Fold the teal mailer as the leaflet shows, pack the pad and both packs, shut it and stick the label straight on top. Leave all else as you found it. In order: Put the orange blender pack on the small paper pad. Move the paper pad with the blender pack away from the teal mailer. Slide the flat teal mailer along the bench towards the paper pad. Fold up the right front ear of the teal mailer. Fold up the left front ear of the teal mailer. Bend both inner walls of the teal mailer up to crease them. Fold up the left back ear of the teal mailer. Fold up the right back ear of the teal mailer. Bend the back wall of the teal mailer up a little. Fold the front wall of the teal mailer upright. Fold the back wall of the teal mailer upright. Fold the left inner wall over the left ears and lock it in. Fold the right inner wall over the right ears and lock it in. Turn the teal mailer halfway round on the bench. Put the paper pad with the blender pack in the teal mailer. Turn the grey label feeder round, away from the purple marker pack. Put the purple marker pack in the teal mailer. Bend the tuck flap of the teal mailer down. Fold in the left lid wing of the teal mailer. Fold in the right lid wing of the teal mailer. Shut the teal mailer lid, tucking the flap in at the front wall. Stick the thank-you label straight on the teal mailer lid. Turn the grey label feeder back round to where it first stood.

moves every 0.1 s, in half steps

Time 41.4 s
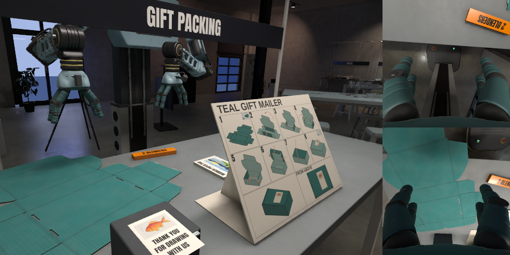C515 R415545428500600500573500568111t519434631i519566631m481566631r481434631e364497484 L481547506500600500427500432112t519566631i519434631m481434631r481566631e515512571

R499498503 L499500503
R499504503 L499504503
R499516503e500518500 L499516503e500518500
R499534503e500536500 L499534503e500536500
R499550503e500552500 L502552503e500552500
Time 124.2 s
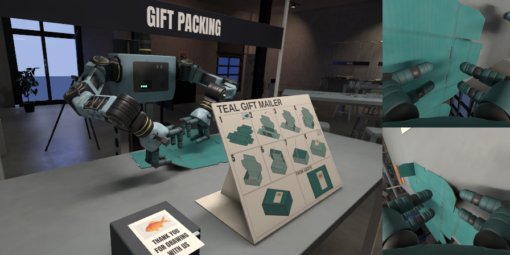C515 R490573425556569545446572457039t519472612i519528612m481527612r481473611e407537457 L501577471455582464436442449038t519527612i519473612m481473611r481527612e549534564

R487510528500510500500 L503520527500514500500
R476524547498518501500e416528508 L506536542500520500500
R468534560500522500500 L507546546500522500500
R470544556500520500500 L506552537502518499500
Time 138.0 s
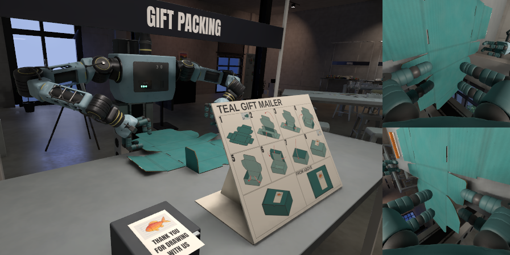C515 R459577472560564548450577460040t519472612i519529613m481528612r481473611e355526470 L524569517443569456446428457039t519527612i519472613m481471613r481527612e556526614

R482548488492500510500 L447500379514498481500
R492536496 L438512375509500484500m500501499e501522345
L433520376507498488500e488516349
R498506501498500501500 L433526379505498489500e475512355
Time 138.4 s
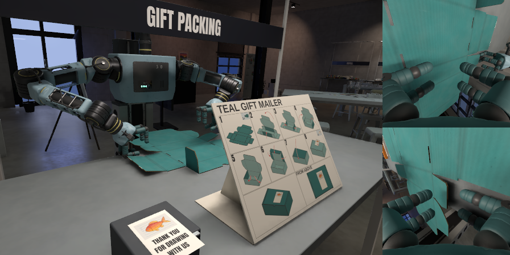C515 R456586469556569545446572457039t519472612i519528612m481527612r481473611e356527470 L515570493452579463438439451038t519527612i519473612m481472612r481527612e558531588

L434538388504498492500e464516368
L439546399e457518386
L450544423
L463536448
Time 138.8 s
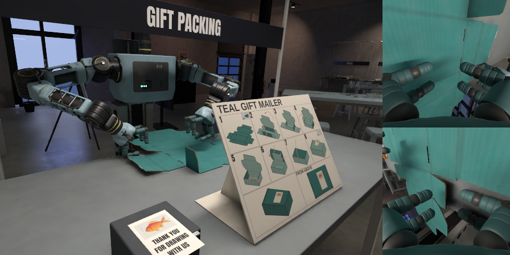C515 R456586469556570545445572457039t519472612i519528612m481527612r481473611e356527470 L505577475455582465436443448038t519527612i519473612m481473612r481527612e551533568

L480522475
hold
hold
L499500503
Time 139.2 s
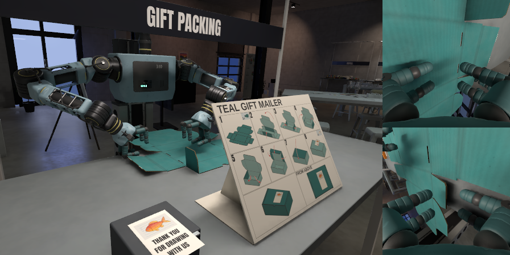C515 R456586469556570545446572457039t519472612i519528612m481527612r481473611e356527470 L502580471455582464436443449038t519527612i519473612m481473612r481527612e549534564

R499500503
L499500503
L499506503
L501512502
R498498501 L500522500
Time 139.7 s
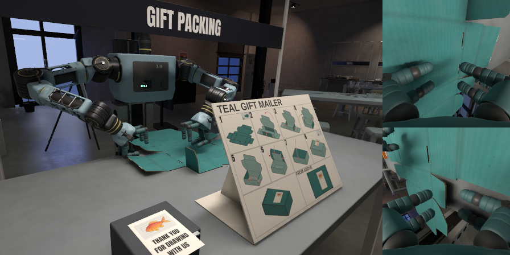C515 R456586469556570545446572457039t519472612i519528612m481527612r481473611e356527470 L502581471455582464436442449038t519527612i519473612m481473612r481527612e549535564

L498530501
R498500501 L498538501500502500500
L498540501
R512502511501502497500 L498532501
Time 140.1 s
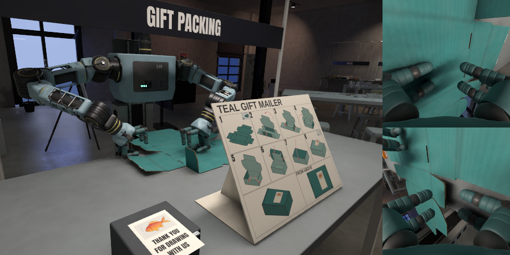C515 R455586469556570545446572457039t519472612i519528612m481527612r481473611e355527470 L502587471455582465436443449038t519527612i519473612m481473612r481527612e548538564

R526504524502502496500 L498522501499500498500
R536502531506500494500 L499516503
R535498530507500493500
R528490520504500492500 L498510501i500496503m500496503
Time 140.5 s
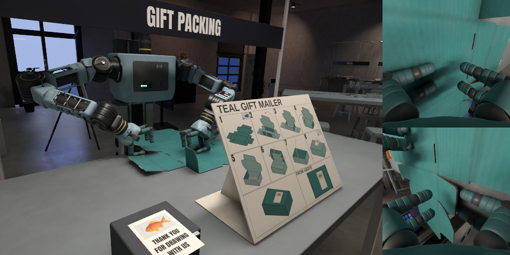C515 R461586474558566547448575459039t519472612i519528612m481527612r481473611e358530469 L502589471456582464435443449035t519527612i519476609m481477609r481527612e547538564

R519484514504500492500 Lm500495504
R511478509504500495500 Li500494504m500494504
R508472509504500495500 Li500493504m500493505
R508468509506500494500 Li500493505m500492505
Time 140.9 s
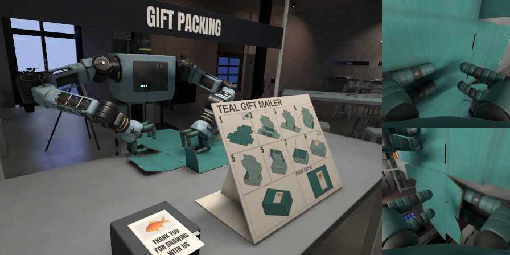C515 R463583475560564548450577460039t519472612i519528612m481527612r481473611e358530469 L502589471456583464435444449035t519527612i519476609m481476609r481527612e547538564

R512464511506500491500 Li500492505m500491505
R516466513507500493500 Li500491505m500491506
R521470517504500495500 Lm500491506
R529476521500500500500 Li500491505m500490506
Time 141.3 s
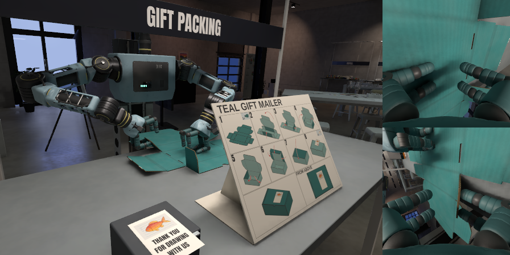C515 R466577478563560550453580463039t519472612i519528612m481527612r481473611e358530469 L502588471456583465435444449036t519527612i519475611m481475611r481527612e547538564

R534482525495500503500i500499499 Li500491504m500490505
R537488530494500506500 Li500490504m500490505
R538494532494500509500 Li500490504m500489505
R541500533492500510500
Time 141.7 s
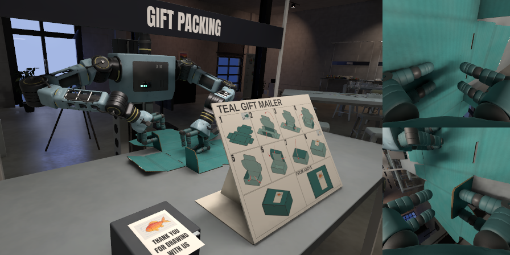C515 R472575483560564548450577460038t519472612i519527611m481527612r481473611e362533467 L502588471456583465435444449037t519527612i519474611m481474611r481527612e547538563

R544506533489500512500 Li500490504m500489505
R544516533489500512500 Li500489504m500488505
R542526534488500515500i500501501
R536536529488500515500
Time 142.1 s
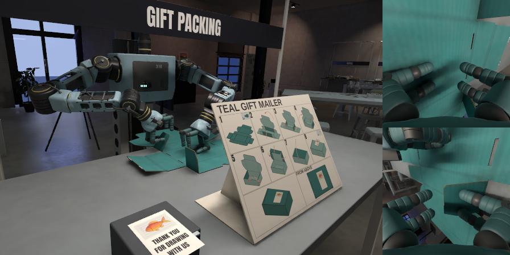C515 R479578488555571544444570456038t519472612i519527611m481527611r481473611e371539464 L502588471456583465435444449037t519527612i519474611m481474611r481527612e547538563

R530540523487500516500 Lm500488506
R521538517487502516500 Li500489505m500487506
R514534510488502515500e535510491 L499512503i500488505
R507526507491502511500 L503498505
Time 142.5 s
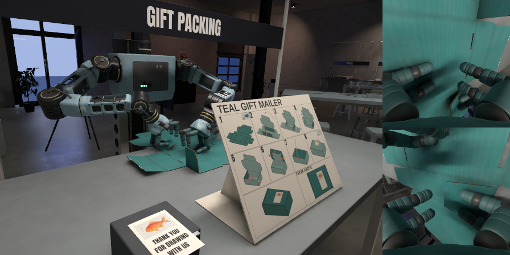C515 R482585491548579538438561451038t519472612i519527611m481527611r481473611e379543463 L502588471456583465435444449038t519527612i519473612m481473612r481527612e547538563

R504516502493500507500 L508480509m500487505
R497494499 L518454524
R493466497 L530432540498500504500i500492502
R489430491 L543430567496500505500i500501497m500500498e542470573
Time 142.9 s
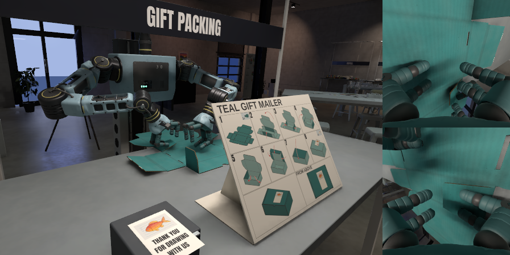C515 R482583490546581536437559450038t519472612i519527612m481527611r481473611e381542462 L505580475455582464435443449044t519527612i519467616m481466617r481527612e550536567

R490408485 L555444593494500506500i500505496m500505496
R515406476 L566464612496500508500i500505496m500506495
R546422469499500503500 L573476622496500508500
R587452465 L573486627496502508500
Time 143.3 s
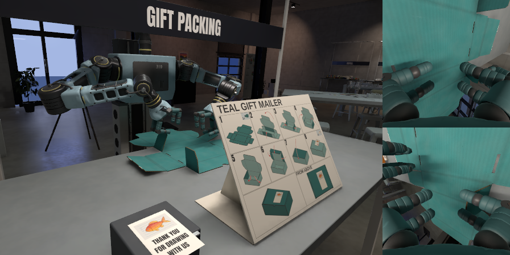C515 R485568485546581536436558450039t519472612i519527612m481527611r481473611e383538459 L516574493453579461438439451039t519527612i519472612m481472612r481527612e557532586

R616482468 L571492631496502508500
R630510485498500501500 L563500633494502509500
R631532501 L554508635495502511500
R621552515 L544522627495502511500
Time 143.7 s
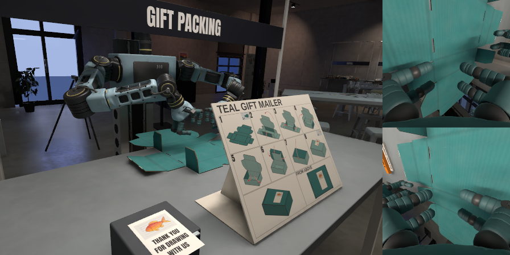C515 R507570483544582536436557449039t519472612i519527612m481527611r481473611e405540458 L527574515449575458441434454039t519527612i519472612m481473612r481527612e557528612

R603568520e597518526 L534534612494502509500
R572578517 L523548581494500509500
R543580510 L512554550496500508500
R517570503 L504550524497500507500
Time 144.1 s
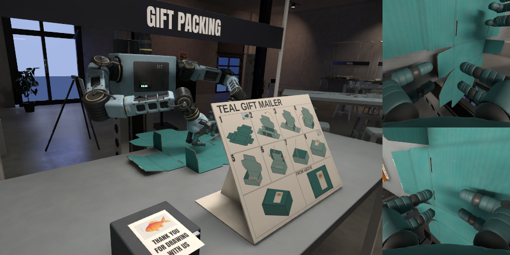C515 R519581485544582536436557449039t519472612i519527612m481527611r481473611e418544463 L531581528445571456444429456039t519527612i519472612m481473612r481527612e552523626

R504558499 L498540508
R498540501 L498524504
R497528502
R497516502
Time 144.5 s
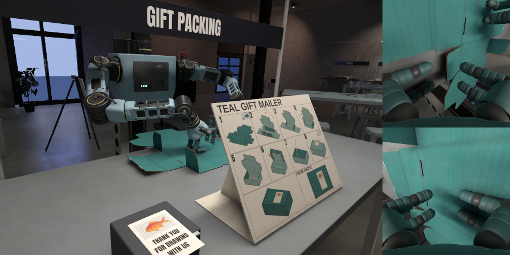C515 R520588485545582535436557449036t519472612i519525610m481525610r481473611e418547464 L531586529444570455445428457039t519527612i519472612m481473612r481527612e552524626

L499500498500500500500
L499500498
Ri500504503m500504503
Ri500505503m500505503
Ri500506503m500506504 L497498499
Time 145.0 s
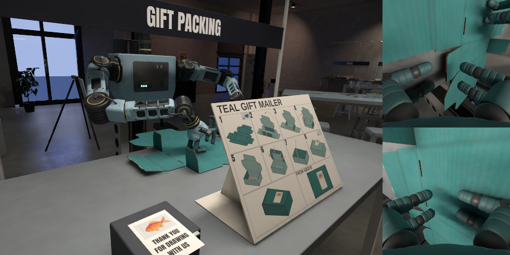C515 R520589485545582535436557449035t519472612i519524609m481524609r481473611e419547464 L531586529444570455445428457039t519527612i519472612m481473612r481527612e552524626

Ri500507504m500507505 L488500489498500501500
L475502478498500504500
Ri500508504m500508505 L467500472494500506500
Ri500508504m500508505 L465496473493500507500
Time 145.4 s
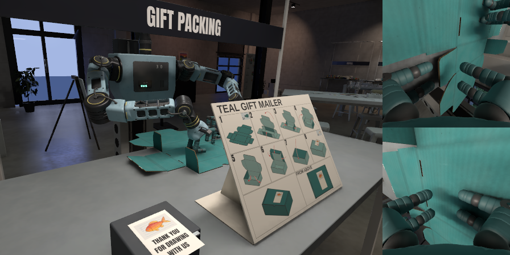C515 R520588485545582535436557449036t519472612i519525610m481525610r481473611e419547464 L527586525442567454447426458039t519527612i519472612m481473612r481527612e553526624

L471490479494500506500
Ri500509504m500509505 L478484486494500506500
Ri500509504m500509505 L487478492496500505500
L491472494496500505500
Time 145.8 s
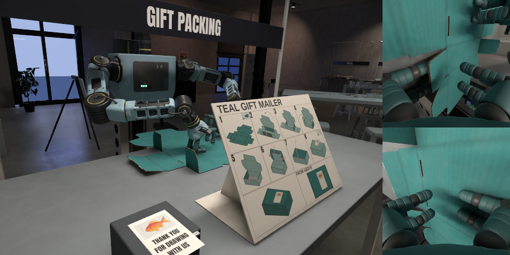C515 R520588485545582535436557449037t519472612i519526611m481526611r481473611e419546464 L523583523440564452449423461039t519527612i519472612m481473612r481527612e553527623

Ri500509504m500510505 L490468492496500508500
Ri500510504 L486466490494500509500
Rm500510505 L481466486494500509500
Ri500510504 L479470483
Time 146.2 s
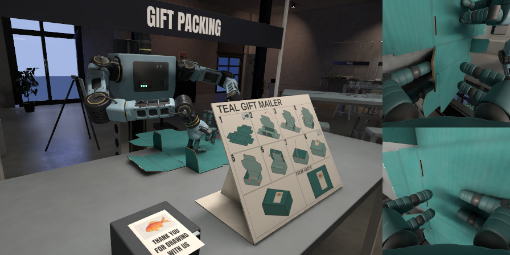C515 R520588485545582535436557449037t519472612i519526611m481526611r481473611e419546464 L522578522438560450453420463039t519527612i519472612m481473612r481527612e553527623

Rm500511505 L473474477500500500500
Ri500510504 L468480474504500495500e510500476
Ri500511504 L464488471504500492500
Rm500511505 L460494469506500491500
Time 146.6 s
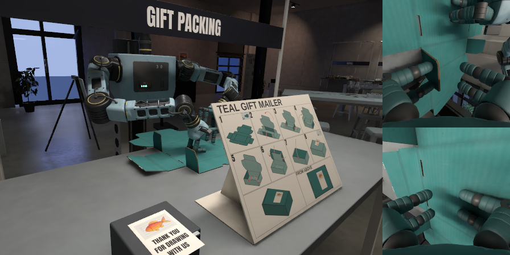C515 R520588485545583535436556449038t519472612i519527611m481526611r481473611e419546464 L516575517439562451451422462039t519527612i519472612m481473611r481527612e555527619

L459502467508500490500
L455506465509500489500
Ri500511504m500511505 L455516465510500486500
L458524466512500485500
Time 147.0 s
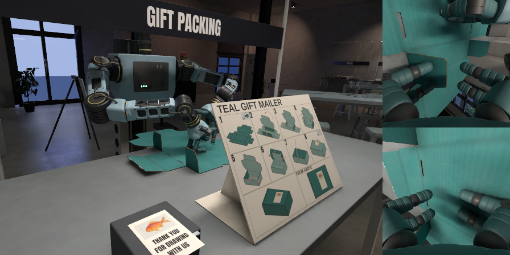C515 R520588485545583535435556448038t519472612i519527612m481527611r481473611e419546464 L510576512442568455447427458039t519527612i519472612m481473611r481527612e557530611

Rm500512505 L464534471512500485500
L470540477512498482500
L477540484512498482500
Ri500511504 L485536488512500485500
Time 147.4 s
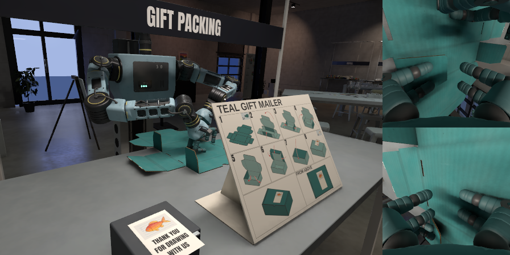C515 R520588485545583535436556448038t519472612i519527612m481527611r481473611e419546464 L504582508450576460440435453038t519527612i519473612m481473611r481527612e557533602

L491526494509500489500
L496516498
L501496502504500495500
Rm500512505 L506472506
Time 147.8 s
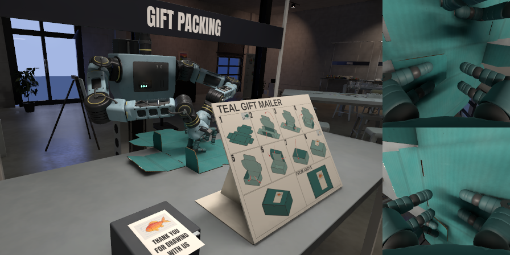C515 R520588485545582535436557448038t519472612i519527612m481527612r481473611e419546464 L504585507454581463437441450038t519527612i519473612m481473611r481527612e557534598

Ri500512504 L512438511
Rm500513505 L516414516501500502500
L513404523508498512500
L505410528515498522500
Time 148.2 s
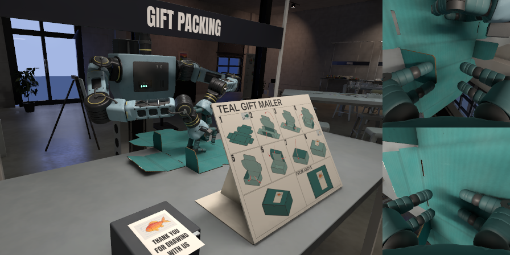C515 R520588485545582535436557448039t519472612i519527612m481527612r481473611e419546464 L506573510453581464437441449038t519527612i519473612m481473611r481527612e558529601

L493428536526498535500
L482444538532500544500
L479464533532500544500
L482476524523500535500
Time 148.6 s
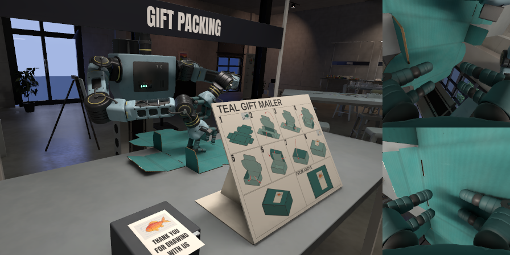C515 R520588485545582535436557448039t519472612i519527612m481527612r481473611e419546464 L504563516437574476451438439038t519527612i519473612m481473611r481527612e558527603

Ri500511503 L490488514515500522500
L494494506
hold
hold
hold
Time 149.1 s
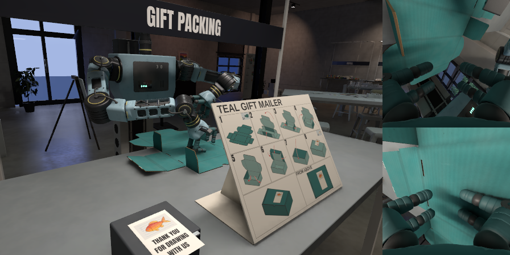C515 R520588485545583535436556448039t519472612i519527612m481527612r481473611e419546464 L503561518430569480457437435038t519527612i519473612m481473611r481527612e558528603

hold
hold
L499502498
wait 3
L491508511507498507500e499496503
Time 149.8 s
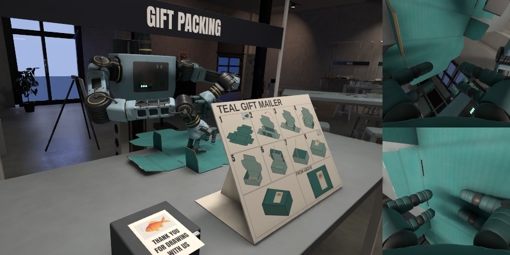C515 R520588485545583535436556448039t519472612i519527612m481527612r481473611e419546464 L503561518430569480457437435038t519527612i519473612m481473611r481527612e558528603

L481520522516496516500
L476542533523496523500
L477558535525496527500
L487566521519498521500
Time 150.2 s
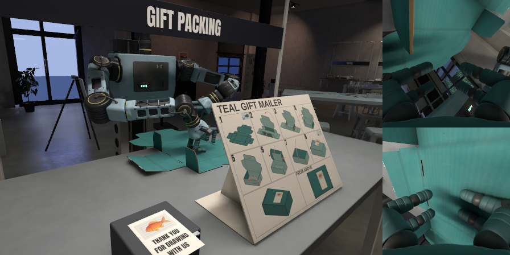C515 R520588485545582535436557448039t519472612i519528612m481527612r481473611e419546464 L499567523423562486466441427038t519527612i519473612m481473611r481527612e558530605

L499560506512498514500
L504542492
L508524490
L508508487
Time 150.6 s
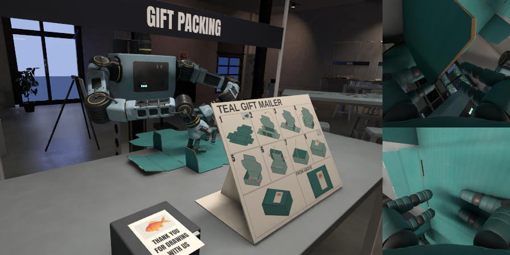C515 R520588485545583535436556448039t519472612i519528612m481527612r481473611e419546464 L500575523419558488470442424038t519527612i519473612m481473611r481527612e557533604

L510498486
Rm500513504 L510486483
L512480482
L514474478
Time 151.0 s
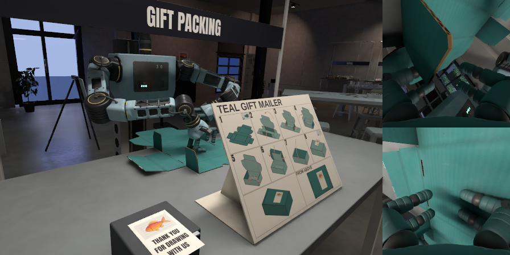C515 R520588485545583535436556448039t519472612i519528612m481527612r481473611e419546464 L502573521419558488470442424039t519527612i519472612m481473611r481527612e557533602

L518472473
L522470468
Ri500510502 L527472465i500501499
L531474460
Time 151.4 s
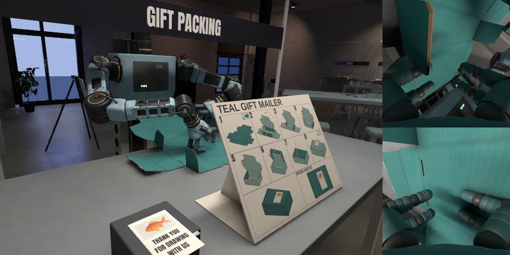C515 R520588485545582535436557448039t519472612i519528612m481527612r481473611e419546464 L505568516419558488470443424039t519527612i519472613m481473611r481527612e557533599

L533478456i500502498
L535484455
L533492456
L533498459
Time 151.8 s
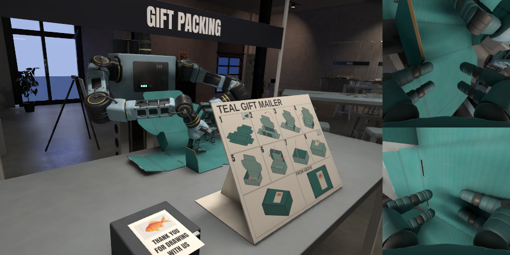C515 R520588485545582535436557449039t519472612i519527612m481527611r481473611e419546464 L511565509419558488470443424037t519527612i519474611m481473611r481527612e558533592

L529502461
L528508462
R496516501502500499500 L526512463i500499501
L524516467
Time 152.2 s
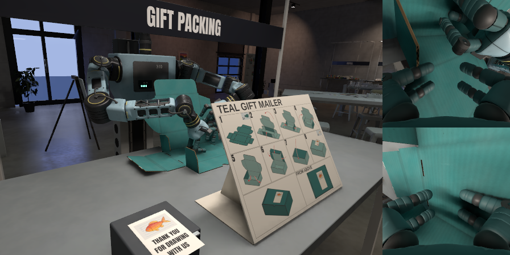C515 R520588485544583535436556448039t519472612i519527611m481527611r481473611e419546464 L516566503419558488470443424036t519527612i519475610m481473611r481527612e557533586

L521516471i500498502
Rm500513505 L512516475i500497502
L504510478i500496502
L502494482496500498500e500490486
